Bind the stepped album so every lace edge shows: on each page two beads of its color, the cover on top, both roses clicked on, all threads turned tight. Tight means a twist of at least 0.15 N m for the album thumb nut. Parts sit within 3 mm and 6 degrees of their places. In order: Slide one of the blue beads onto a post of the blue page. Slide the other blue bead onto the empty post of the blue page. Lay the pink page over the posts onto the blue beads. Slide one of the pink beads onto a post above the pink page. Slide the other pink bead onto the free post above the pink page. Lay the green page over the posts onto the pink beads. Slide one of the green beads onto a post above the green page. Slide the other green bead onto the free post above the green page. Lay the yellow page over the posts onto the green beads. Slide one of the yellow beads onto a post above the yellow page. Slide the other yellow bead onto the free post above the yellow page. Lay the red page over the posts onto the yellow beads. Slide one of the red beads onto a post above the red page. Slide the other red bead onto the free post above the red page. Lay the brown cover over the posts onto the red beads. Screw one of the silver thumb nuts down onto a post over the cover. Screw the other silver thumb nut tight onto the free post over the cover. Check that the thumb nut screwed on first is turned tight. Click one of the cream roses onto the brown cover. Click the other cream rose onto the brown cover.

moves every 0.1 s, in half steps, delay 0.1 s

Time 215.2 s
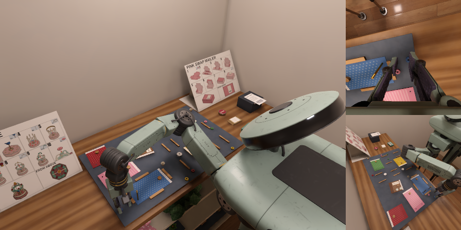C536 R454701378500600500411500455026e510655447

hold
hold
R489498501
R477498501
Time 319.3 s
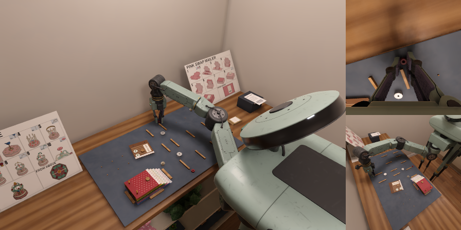C536 R481708519500600500593500537015e552667468

R500470494
R494460468
R487462437
R482470413500498500500
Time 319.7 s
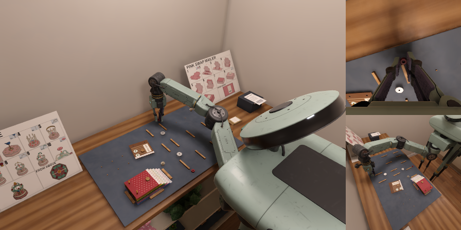C536 R480703517500600500593500537015e553664468

R480474400
R478476396497498500500
R478478396497498500500
R478478393
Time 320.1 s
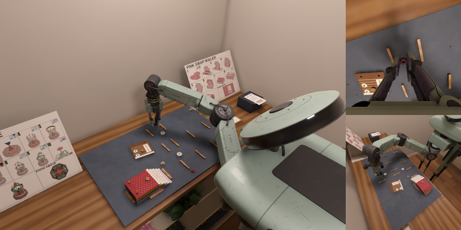C536 R476697496500600501592500538015e558660466

R478480396499498499500
R477480395497496500500
R478478393
R479480395497498500500e480486492
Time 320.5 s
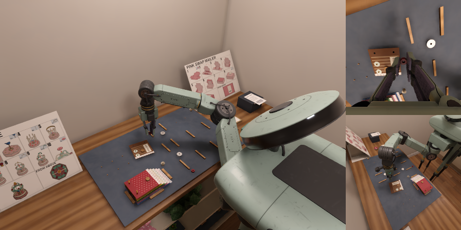C536 R471692470500600501591500540015e557654464

R476482392
R477484395499498499500
R476486392500496500500
R478490396
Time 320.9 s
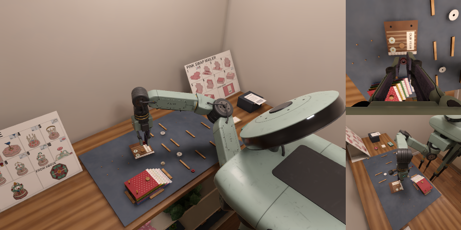C536 R467688450500600500591500542015e553651462

R478494393497498500500
R478496393497498500500e446500491
R477500395e436514493
R477502395499498501500e437502483
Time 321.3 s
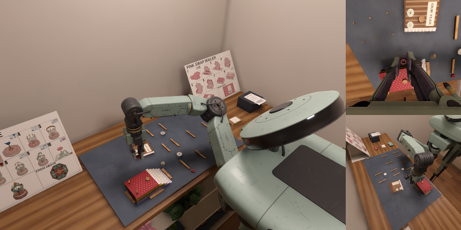C536 R462687426500600501590500543015e543647459

R480500400500496500500e441492476
R483498414e438508482
R487500437e448516488
R493502466497500500500
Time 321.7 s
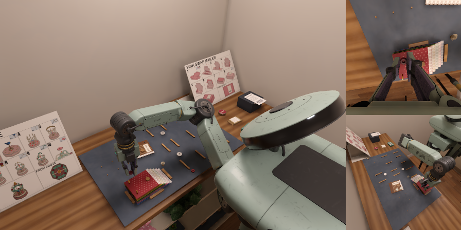C536 R458687405500600501589499545015e529648455

R498500490
hold
hold
R497514503
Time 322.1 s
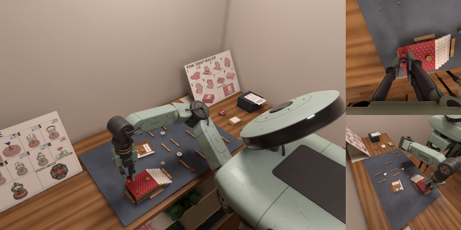C536 R457687401500600500589500545015e526649454

R497526506
R497526506
R499516501
R500512500
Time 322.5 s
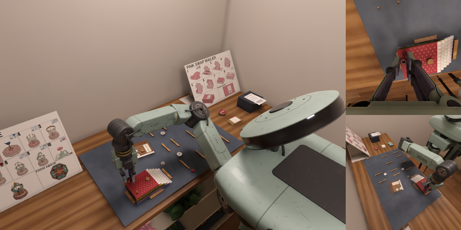C536 R456691402500600500589500545015e526651455

R500516500
R500520500
R500524500
R500520500
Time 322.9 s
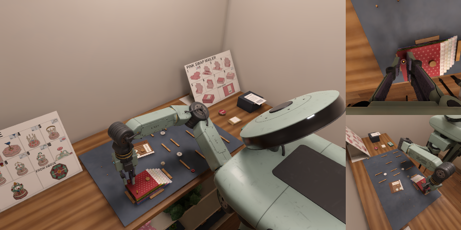C536 R456694401500600500589500545015e526652456

R500512500500500500511
R500504500
hold
hold
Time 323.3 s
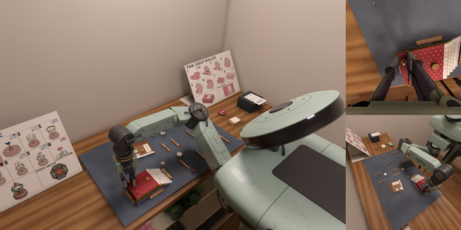C536 R456697401500600500589500545021e526653456

hold
hold
R501490501
R503474503
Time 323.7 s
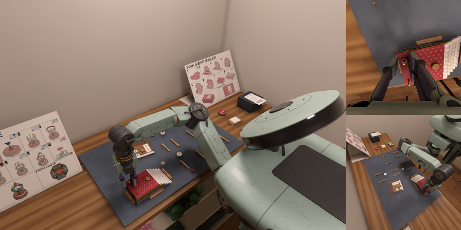C536 R456697401500600500589500545026e526653456

R512458505
R527454509
R556474521e549498518
R581498530e571514532
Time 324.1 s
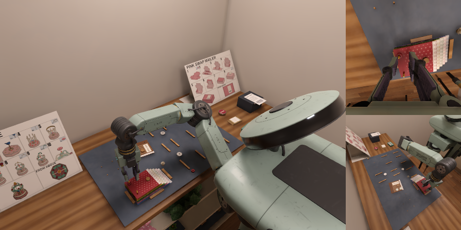C536 R461689403500600500589500545026e529650456

R591512534e584524536
R592518535
R591520534
R592520535
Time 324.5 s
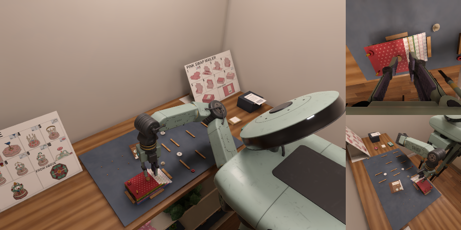C536 R480691411499600500589501545026e547654463

R592522535e605522512
R594522534e616514500
R594522534e625508487
R591522534e625512479
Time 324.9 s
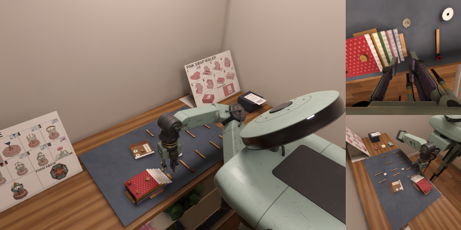C536 R500696418499600500589501545026e570659466

R591522534e624512467
R588520531e621514459
R573516526e603510456
R552512520e576502458
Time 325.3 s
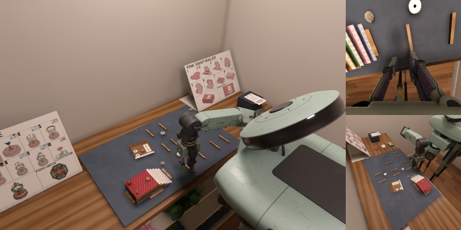C536 R521700426499600500589501545026e603663457

R527508511e540496474
R510502504
hold
hold
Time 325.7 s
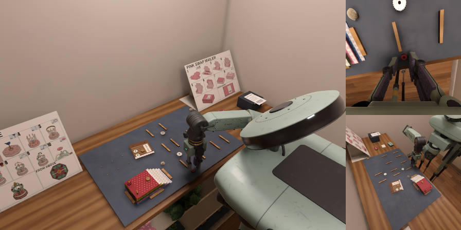C536 R525701427500600500589500545026e608663453

R500516500
R503532500
R503532500
R500524500
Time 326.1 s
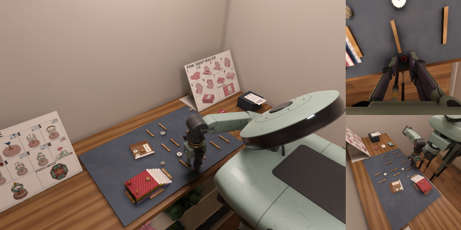C536 R525706427500600500589500545026e609664454

R500514500
R500506500
R500504500
R500504500500500500490
R500504500500500500490
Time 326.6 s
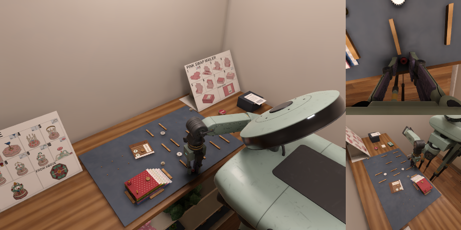C536 R525708427500600500589500545026e609666454

R500504500500500500490
R500504500500500500490
hold
hold
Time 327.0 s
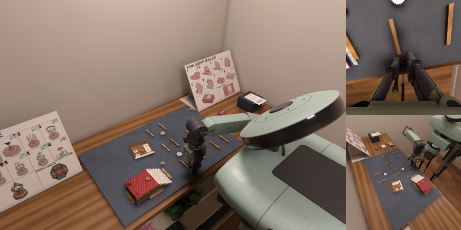C536 R525708427500600500589500545015e609666454

R500504500500500500496
hold
hold
R500486500
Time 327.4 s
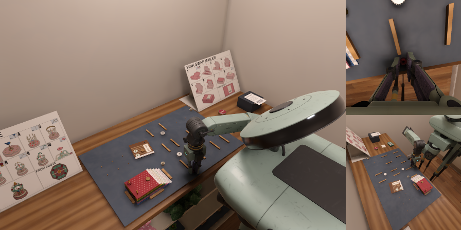C536 R525708427500600500589500545015e609666454

R496470499
R475460486500494500500
R453458468500486500500
R433460455500480500500
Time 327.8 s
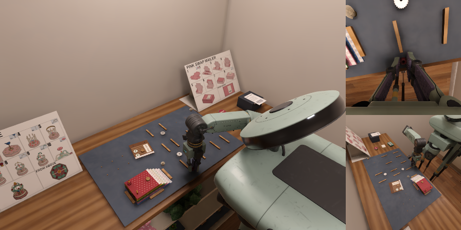C536 R523703426500600500589500547015e606662454

R423462448500476500500
R417464446500472500500
R415468445499472501500e375476521
R415470445499472501500e365496523
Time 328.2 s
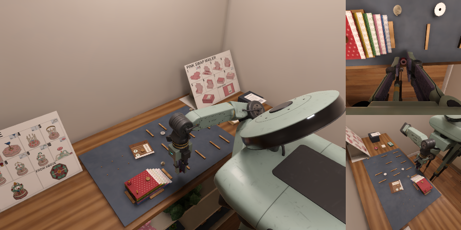C536 R507694415501600501579499561015e584649458

R417474446499472501500e373494509
R415478445500472503500e368502502
R414484443500474503500e372502492
R411492443499474501500e384492476
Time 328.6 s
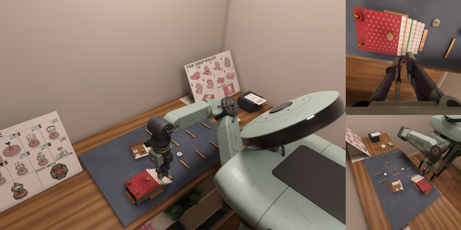C536 R488688403501600500564499577015e555648461

R418496447499476501500e394504474
R430498455500482503500e401522478
R447502466500488503500e427518479
R471502482500494500500
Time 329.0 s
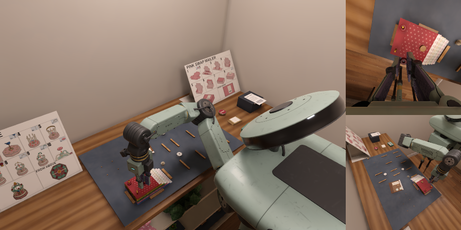C536 R471687391501600500550500587015e530649455

R493500496500498500500
hold
hold
hold
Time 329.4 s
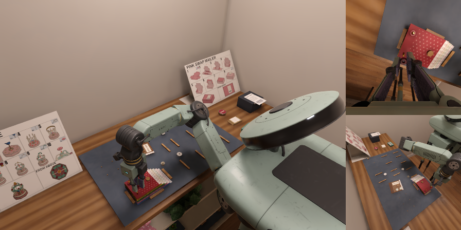C536 R467687389500600500548500588015e525649454

R500500500
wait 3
R499514501
R494526503
R494524503
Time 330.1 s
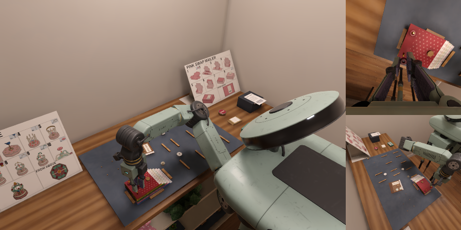C536 R467688389500600500548500588015e525650454

R497516500
R500514500
R500516500
R500520500
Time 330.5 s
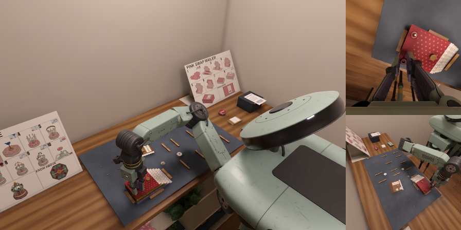C536 R466692389500600500548500588015e525652455

R500522500
R500518500
R500514500500500500511
hold
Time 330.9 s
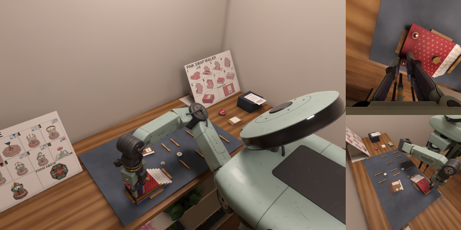C536 R466697390500600500548500588015e525653455

hold
hold
hold
hold
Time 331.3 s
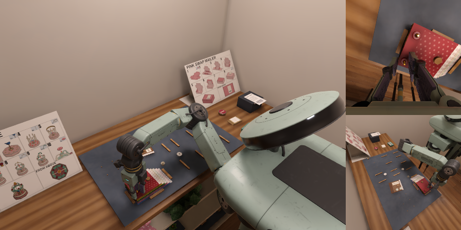C536 R466697389500600500548500588025e525653456

R501496501
R501486501500498500504
R502460504500490500500
R499438513500480500500
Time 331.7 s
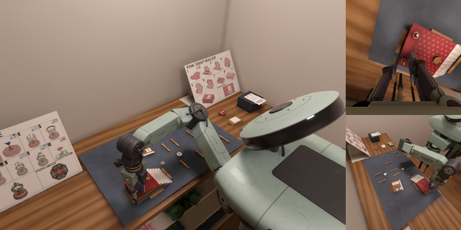C536 R466696390500600500547500588027e525653455

R498452547500472500500
R497484581499466499500
R498506598499464499500e540536534
R496514594500464500500e545524528
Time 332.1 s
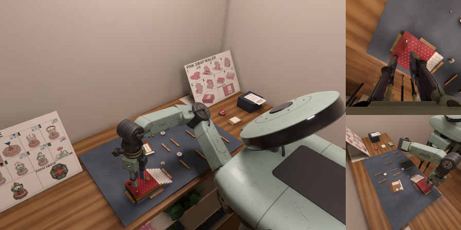C536 R466687402501600499525501597029e531657460

R497518589500464500500e549510520
R497522592500464500500e549506518
R497520589500466500500e545502513
R497520589500464500500e539504511
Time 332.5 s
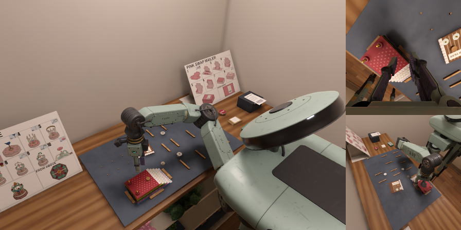C536 R465691419501600499502501600029e539658463

R497522592500462500500e533512511
R496522591500464500500e531504507
R497522595500466500500e524506506
R497520592500468500500e517514508
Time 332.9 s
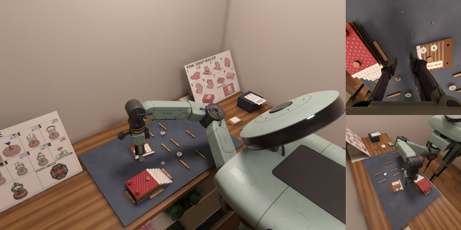C536 R464695440502600498475503597029e546660465

R497520581500472500500e514500502
R497514562500480500500e513490498
R500506533501490501500
hold
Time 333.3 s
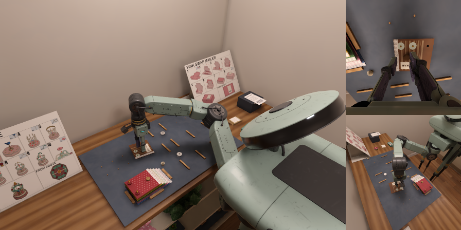C536 R464699458502600497456504589029e550661466

R499500499
hold
hold
hold
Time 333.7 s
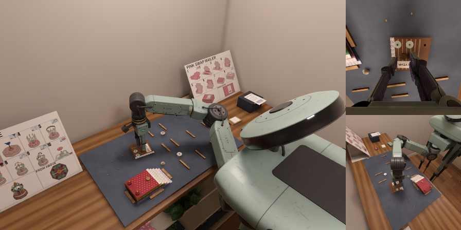C536 R464700458502600498455503589029e550660466

R500516497503500503500
R501532496504500504500
R503534497
R501526499501500501500
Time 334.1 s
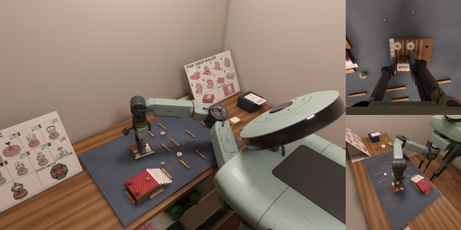C536 R464705457500600500455500589029e552663467

R500516500
R500508500
hold
R499508501500500500490
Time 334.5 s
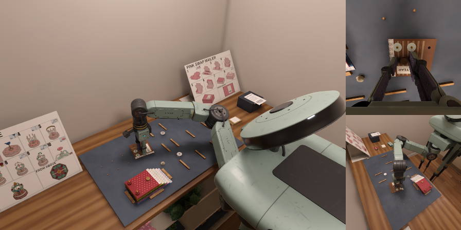C536 R464706457500600500455500589029e552663467

R499508501500500500490
R499508501500500500490
R499508501501500499486
hold
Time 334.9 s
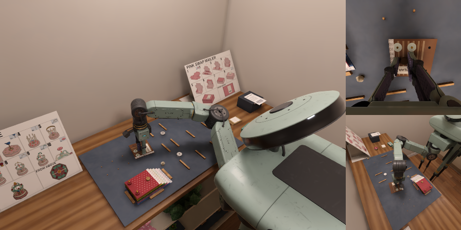C536 R464706457500600500455500589019e552663467

hold
R500506500
hold
R500506500500500500492
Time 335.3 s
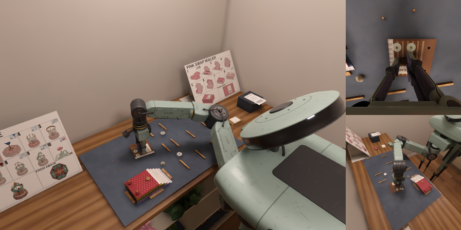C536 R464706458500600501455500589015e552663467

hold
hold
R500494500
R500484497500498500500
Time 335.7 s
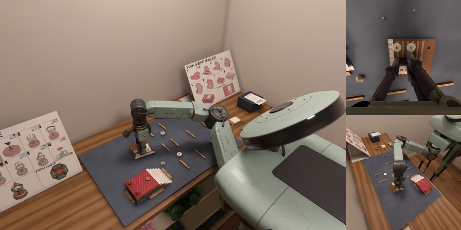C536 R464706458500600501455500589015e552663467

R505472486500484500500
R510470474500470500500
R511474470500466500500
R511480467499464499500
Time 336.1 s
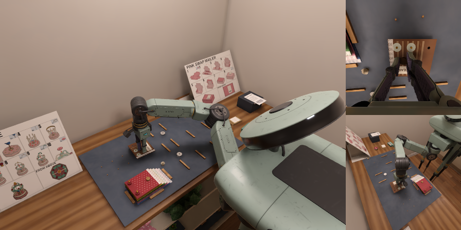C536 R465701454500600501442499581015e552661466

R510484466499464499500
R508484467500462500500
R510486468500464500500
R511488470499464499500
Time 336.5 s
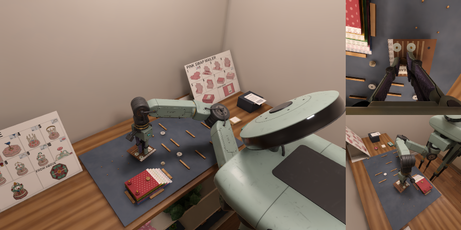C536 R467697447500600501422499562015e552661466

R510488468499464499500
R508488470500464500500e501488496
R510488471500464500500e508474491
R510488471500464500500e505482494
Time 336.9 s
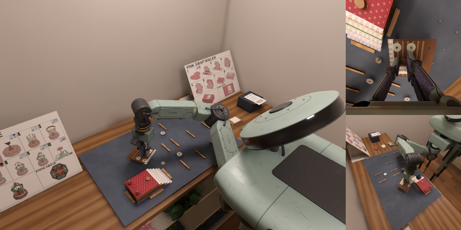C536 R470694440500600501408500538015e552660466

R508490470499464499500e497498500
R510492468499464499500
R510492468500464500500
R511492470500464500500
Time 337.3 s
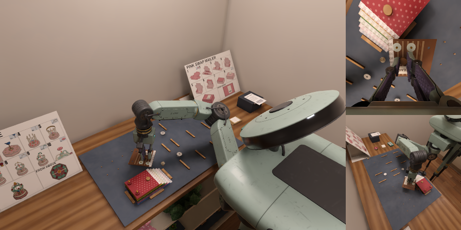C536 R472692432500600500400500508015e551659466

R510494471499464499500
R508494470499464499500e498490496
R510494466500464500500e505476491
R511494467500466500500e501484493
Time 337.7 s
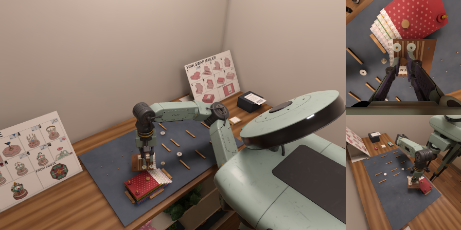C536 R474691426500600500401500484015e550658465

R511496467500464500500
R510496466500464500500
R512496463499464499500
R512498463499464499500
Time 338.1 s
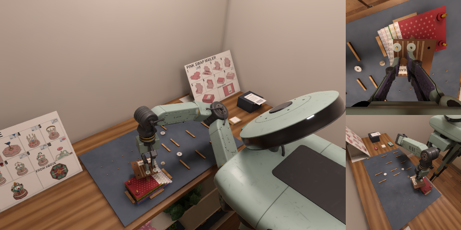C536 R477689419500600501409500458015e549657465

R514500461500464500500
R512500463500468500500e493492496
R507500477500482500500e500486494
Re501494499
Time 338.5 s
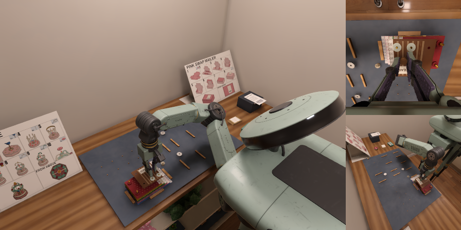C536 R479689411500600501422500437015e546658464

hold
R500500500499500499500
R500500500
R497500497
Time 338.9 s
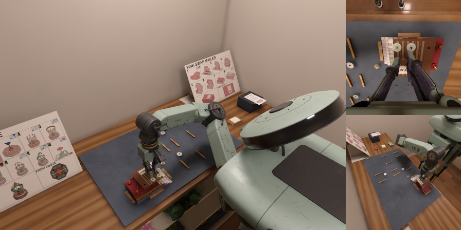C536 R480689410500600500423500436015e546657464

R481498485501500501500
R466496472
R466500472501502501500
R476506481
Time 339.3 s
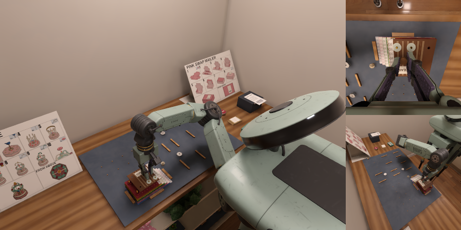C536 R475689406500600501423501436015e541655462

R488508492499500501500
R497508497
R500508500
R500510500
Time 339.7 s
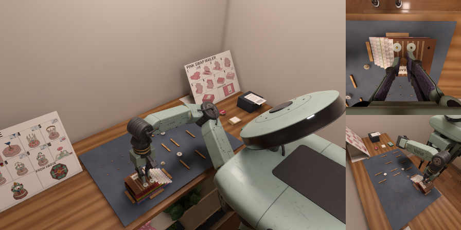C536 R473691405500600500423500437015e538655461

R500514500
R500514500
R500512500
R500510500500500500511
